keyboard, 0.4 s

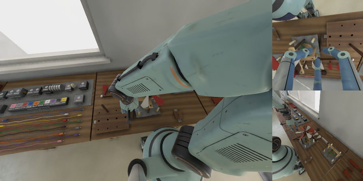R -23 519 185, 11 99 5, -89 7 46, 32, tips 0 -24 146, 21 12 146, -21 12 146. Base. Camera 754, 0 86 51, 100 0 0

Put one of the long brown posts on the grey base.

> a17 f96 w1 k1 q17 l1
